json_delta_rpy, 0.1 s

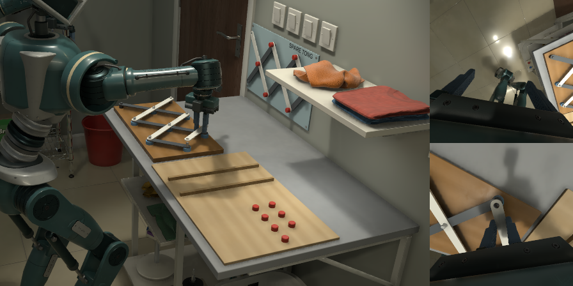R 490 -248 66, 0 0 -100, 26 -97 0, 21. L 331 358 253, 0 0 -100, 42 -91 0, 110. Base. Camera -916 -1443 862, 71 57 -42, 65 -76 7

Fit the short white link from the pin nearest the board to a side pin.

{"right": {"position": {"x": 0.0, "y": 0.2, "z": -3.1}, "grip": 0.00}}
